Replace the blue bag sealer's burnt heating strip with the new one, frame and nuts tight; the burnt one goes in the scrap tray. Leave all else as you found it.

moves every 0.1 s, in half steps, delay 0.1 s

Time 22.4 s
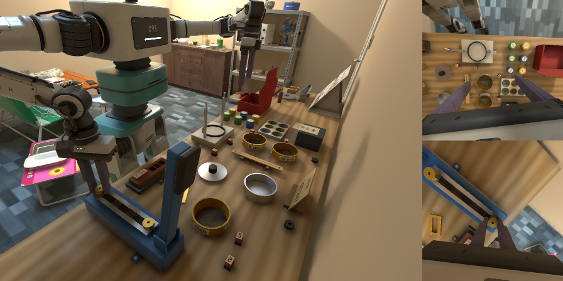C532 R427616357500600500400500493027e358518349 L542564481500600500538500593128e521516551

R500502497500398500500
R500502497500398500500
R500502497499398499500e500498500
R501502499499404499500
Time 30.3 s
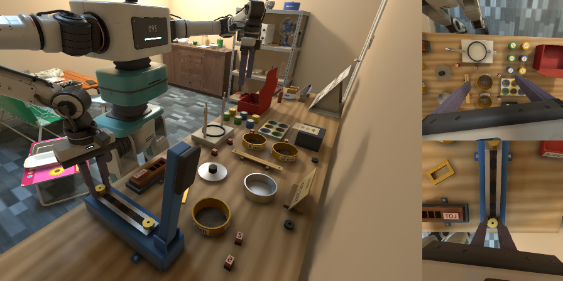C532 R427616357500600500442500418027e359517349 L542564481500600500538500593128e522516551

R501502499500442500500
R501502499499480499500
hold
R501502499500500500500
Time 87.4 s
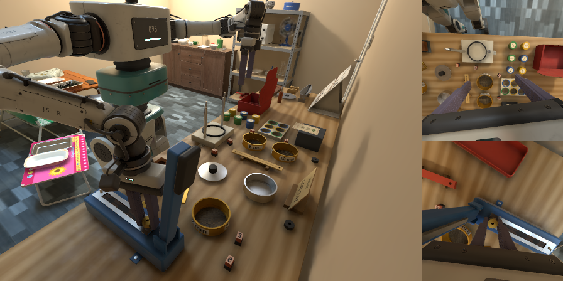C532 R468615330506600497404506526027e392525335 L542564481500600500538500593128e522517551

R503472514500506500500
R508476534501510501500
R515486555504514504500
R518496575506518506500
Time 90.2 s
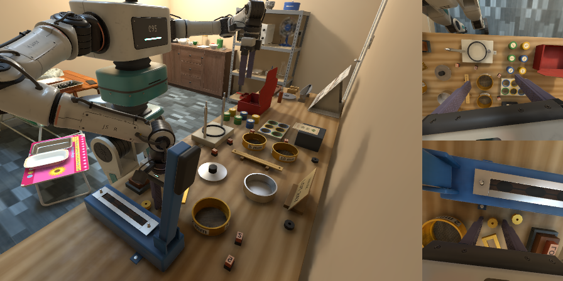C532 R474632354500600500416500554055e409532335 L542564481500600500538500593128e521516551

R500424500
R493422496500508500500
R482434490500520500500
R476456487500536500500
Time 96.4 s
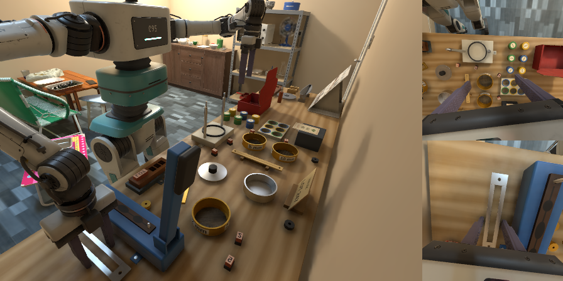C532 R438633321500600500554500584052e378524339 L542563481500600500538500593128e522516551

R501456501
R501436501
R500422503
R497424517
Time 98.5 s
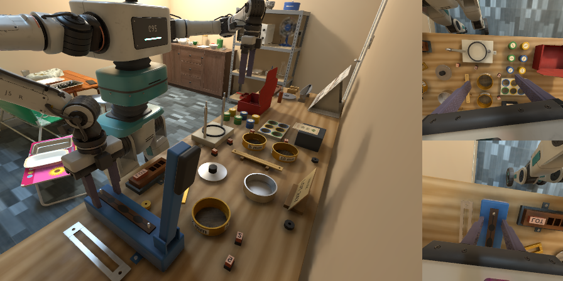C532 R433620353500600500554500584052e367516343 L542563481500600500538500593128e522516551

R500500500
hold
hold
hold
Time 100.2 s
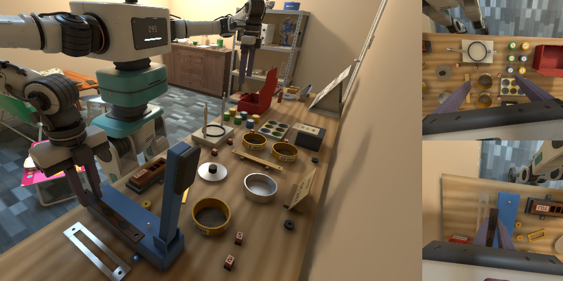C532 R433604335500600501556499583023e362515347 L542563481500600500538500593128e522516551

R540500398497504500500
R540500398497504500500
R540500396497506500500
R539500397
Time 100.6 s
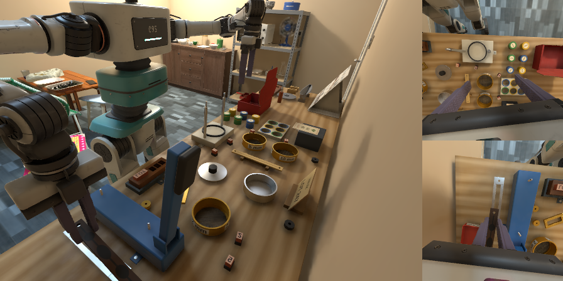C532 R441604313500600501559499581023e374520340 L542563481500600500538500593128e522516551

R539500400497504500500e578520479
R537508404497504500500
R532530418496504499500
R523554441
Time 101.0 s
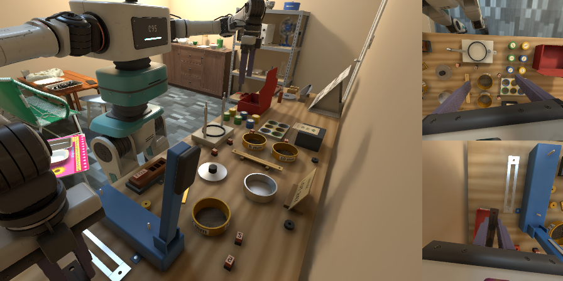C532 R450605291500600502562499579023e391525335 L542563481500600500538500593128e522516551

R512564466
R504564487
R500550497
R500532500499500501500
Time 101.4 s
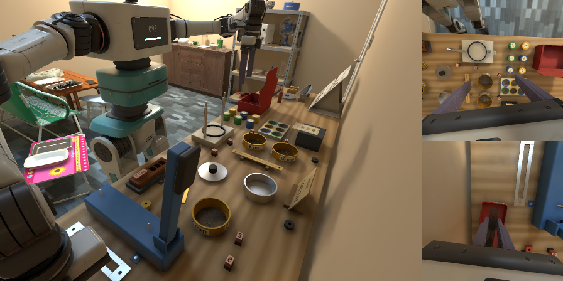C532 R453618283500600501562499578023e403531335 L542563481500600500538500593128e522516551

R500516500
hold
hold
hold
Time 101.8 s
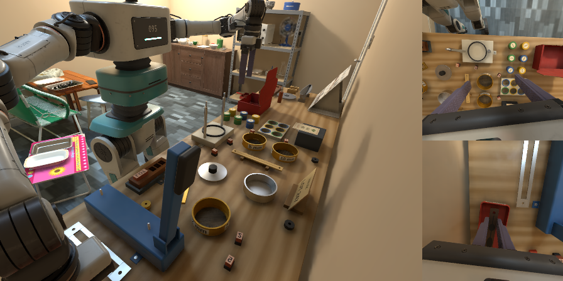C532 R453623282500600500562500578023e404533335 L542563481500600500538500593128e522516551

hold
R501514501
R501530501500502500500
R503536500
R501534499
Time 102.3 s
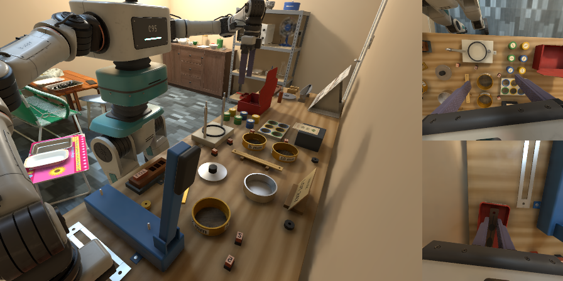C532 R453626283500600500563500578023e406535336 L542563481500600500538500593128e522516551

R499528499
R500520500499500499500
hold
R500502500
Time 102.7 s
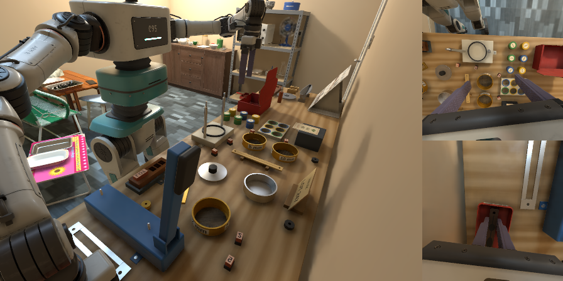C532 R453632283500600500563500578023e408538336 L542563481500600500538500593128e522516551

hold
hold
R500500500500500500519
hold
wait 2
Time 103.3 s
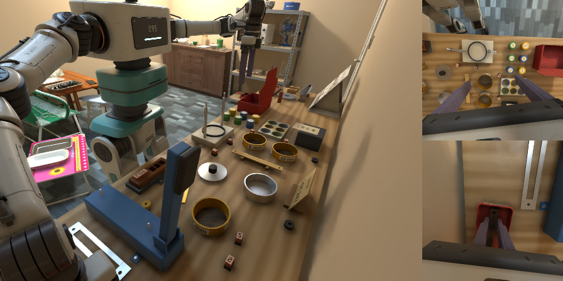C532 R453632283500600500563500578023e408538337 L542563481500600500538500593128e522516551

hold
hold
R500496500
R500474500
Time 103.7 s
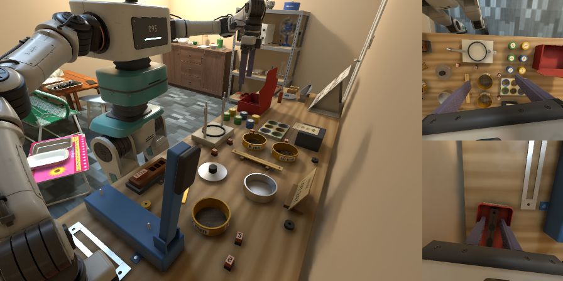C532 R453632283500600500563500578042e408538337 L542563481500600500538500593128e522516551

R500448500
R500422500
R500408503e473458493
R503410517
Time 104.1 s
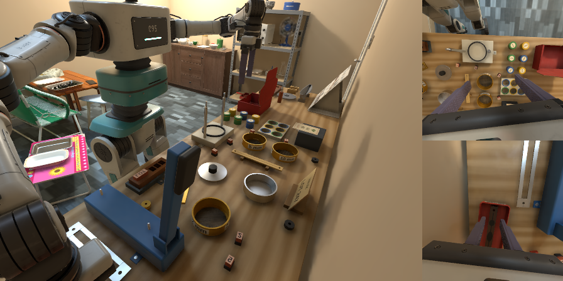C532 R453622283500600500563500578042e403533335 L542563481500600500538500593128e522516551

R505422537
R507452564501502501500
R509480586501504501500
R514494599503504500500
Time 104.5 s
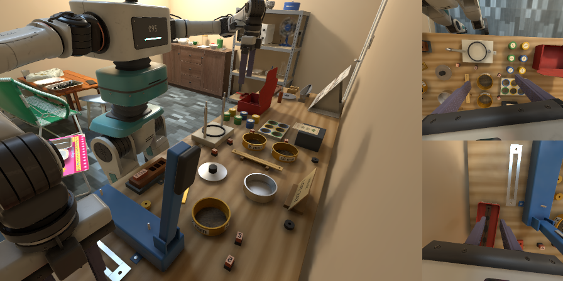C532 R454605291500600499564501577042e394526335 L542563481500600500538500593128e522516551

R515500606501504499500
R515502609501506499500
R516502608
R525502605503504500500
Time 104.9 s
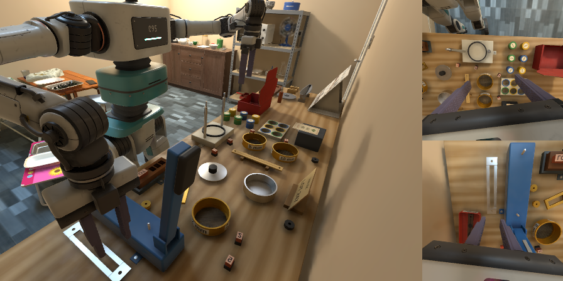C532 R457604314500600499566501575042e386524336 L542563481500600500538500593128e522516551

R536502599504504501500
R558502584501504501500e552510490
R579502566501506501500
R594500547
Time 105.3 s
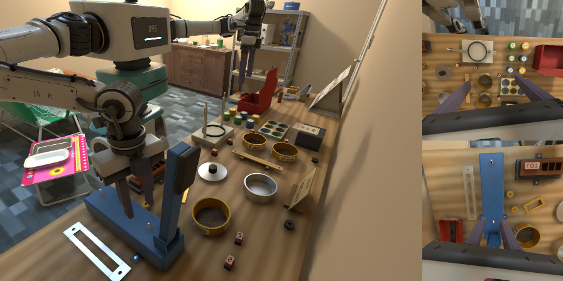C532 R465604335500600499569501573042e391525335 L542563481500600500538500593128e522516551

R602500537501504499500
R603500533501504499500
R602500532500504500500
R599500532499504499500
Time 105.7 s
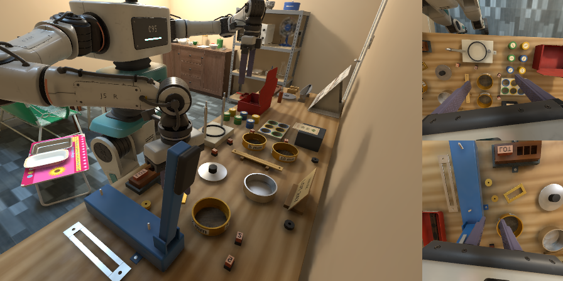C532 R487604344499600500571500570042e413530336 L542563481500600500538500593128e522516551

R595500530500504497500
R582500526
R568500520499502499500e565498529
R551500514499502499500
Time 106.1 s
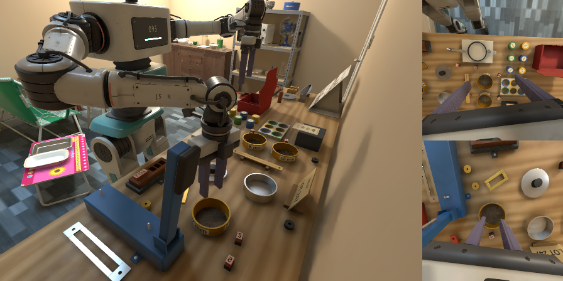C532 R508605351499600501573500568042e434532342 L542563481500600500538500593128e522516551

R535500510
R520500506
hold
hold
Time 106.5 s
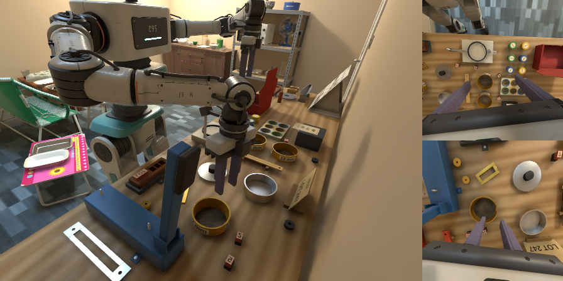C532 R516605354500600500574500567042e442532346 L542563481500600500538500593128e522516551

hold
hold
hold
R497500500
hold
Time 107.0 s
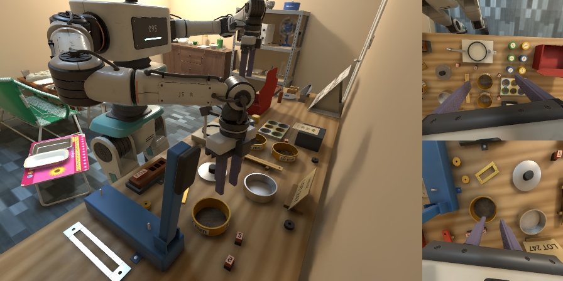C532 R516604353500600500574500567042e442532346 L542563481500600500538500593128e522516551

hold
hold
B500500504
B500500516
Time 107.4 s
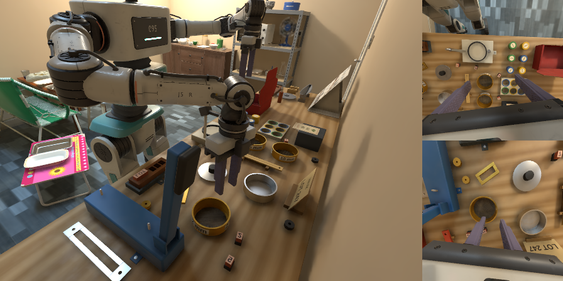C532 R516605353500600500574500568042e441532345 L542563481500600500538500593128e522516551

B500500533
R503494503 L501496504 B500500548
B500500558
R503498503 B500500564
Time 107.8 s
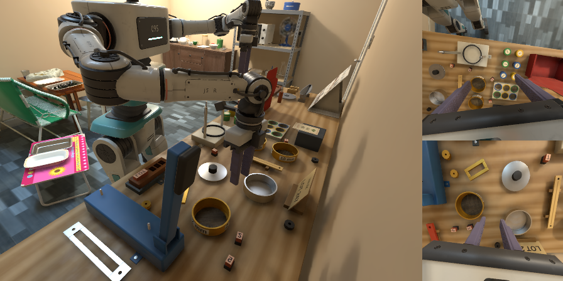C532 R529604366500600500566500576042e453532348 L540563496500600500527500596128e514516560

L499500501 B500500564
B500500559
R499500499 L499500499 B500500549
B500500536
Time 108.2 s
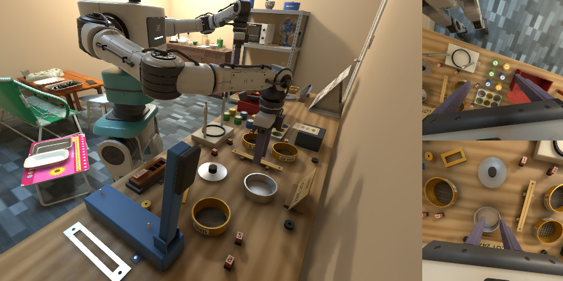C532 R547604390500600500550500587042e477532359 L533563520500600500508500600128e495516578

R499500496 B500500519
L500500497
R499506496 L501504496
hold
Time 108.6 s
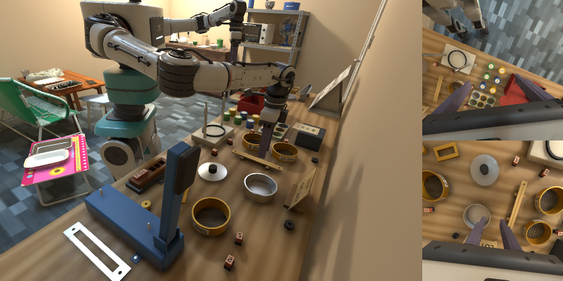C532 R551604396500600500546500589042e484532363 L531563525500600500503500600128e487516583

hold
hold
hold
hold
R508496520500502500500
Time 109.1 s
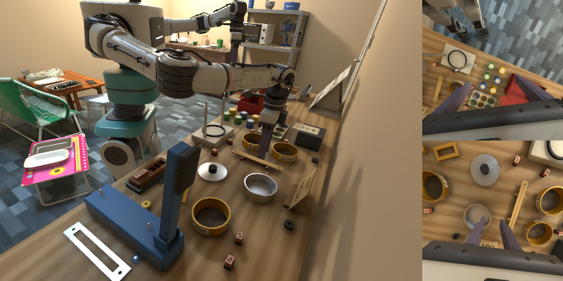C532 R551605396500600500546500589042e484532363 L531563525500600500503500600128e488516583

R520494543500504500500
R529498561500506500500
R534502574500508500500
R534510577500508500500
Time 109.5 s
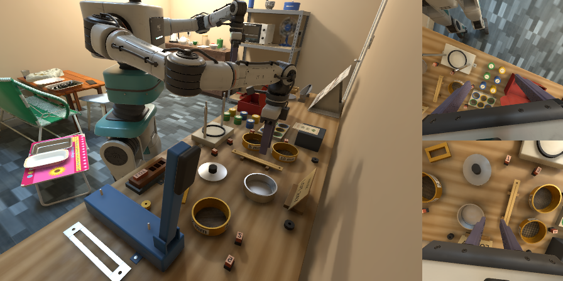C532 R555604404500600500548500588042e489532369 L531563525500600500503500600128e488516583

R529524569500508500500
R521548547
R514564526
R506566511e503524523
